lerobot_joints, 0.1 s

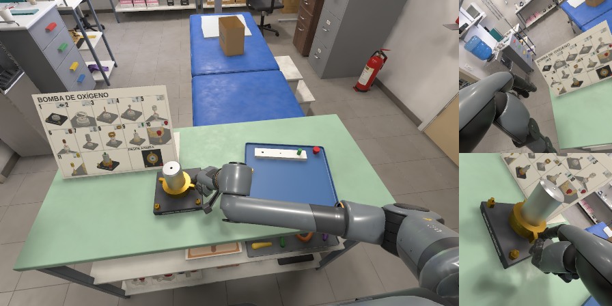R joints 29 38 -67 111 14 -58 47, 479 7 55, 1 0 -100, 83 55 1, 0, tips 36 77 95, 30 111 120, 6 40 65, -13 38 59. L joints -23 71 63 142 82 -104 44, 358 421 456, -1 0 -100, -95 -30 1, 96, tips 17 13 122, 29 -106 123, 6 -107 125, -18 -107 121. Torso joints 768. Base. Head -8 50. Camera 126 -11 678, 63 -9 -77, -14 -99 0
{"right_j1.pos": 29.2, "right_j2.pos": 37.9, "right_j3.pos": -67.0, "right_j4.pos": 111.4, "right_j5.pos": 14.0, "right_j6.pos": -58.3, "right_j7.pos": 47.5, "right_grip.pos": 0, "right_thumb_x.pos": 35.6, "right_thumb_y.pos": 77.3, "right_thumb_z.pos": 94.9, "right_index_x.pos": 29.6, "right_index_y.pos": 110.5, "right_index_z.pos": 120.4, "right_middle_x.pos": 5.6, "right_middle_y.pos": 39.9, "right_middle_z.pos": 65.0, "right_ring_x.pos": -13.0, "right_ring_y.pos": 37.5, "right_ring_z.pos": 59.4, "left_j1.pos": -22.7, "left_j2.pos": 70.8, "left_j3.pos": 63.1, "left_j4.pos": 142.0, "left_j5.pos": 82.1, "left_j6.pos": -103.6, "left_j7.pos": 43.5, "left_grip.pos": 100, "left_thumb_x.pos": 16.9, "left_thumb_y.pos": 12.7, "left_thumb_z.pos": 121.9, "left_index_x.pos": 29.1, "left_index_y.pos": -106.0, "left_index_z.pos": 123.5, "left_middle_x.pos": 5.6, "left_middle_y.pos": -106.9, "left_middle_z.pos": 124.6, "left_ring_x.pos": -18.0, "left_ring_y.pos": -107.0, "left_ring_z.pos": 121.0, "t1.pos": 768.3, "forward.pos": 0.0, "left.pos": 0.0, "turn_left.pos": 0.0, "pan.pos": -7.9, "tilt.pos": 50.3}

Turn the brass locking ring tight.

{"right_j1.pos": 26.3, "right_j2.pos": 35.8, "right_j3.pos": -68.8, "right_j4.pos": 113.8, "right_j5.pos": 6.8, "right_j6.pos": -63.5, "right_j7.pos": 54.5, "right_grip.pos": 0, "right_thumb_x.pos": 35.8, "right_thumb_y.pos": 77.2, "right_thumb_z.pos": 95.1, "right_index_x.pos": 29.6, "right_index_y.pos": 109.9, "right_index_z.pos": 121.1, "right_middle_x.pos": 5.6, "right_middle_y.pos": 40.3, "right_middle_z.pos": 65.8, "right_ring_x.pos": -12.8, "right_ring_y.pos": 37.6, "right_ring_z.pos": 59.3, "left_j1.pos": -22.7, "left_j2.pos": 70.7, "left_j3.pos": 63.1, "left_j4.pos": 142.1, "left_j5.pos": 82.1, "left_j6.pos": -103.6, "left_j7.pos": 43.5, "left_grip.pos": 100, "left_thumb_x.pos": 16.8, "left_thumb_y.pos": 12.6, "left_thumb_z.pos": 122.0, "left_index_x.pos": 29.1, "left_index_y.pos": -106.0, "left_index_z.pos": 123.5, "left_middle_x.pos": 5.6, "left_middle_y.pos": -106.9, "left_middle_z.pos": 124.6, "left_ring_x.pos": -18.0, "left_ring_y.pos": -107.0, "left_ring_z.pos": 121.0, "t1.pos": 768.5, "forward.pos": 0.0, "left.pos": 0.0, "turn_left.pos": 0.0, "pan.pos": -7.8, "tilt.pos": 50.3}
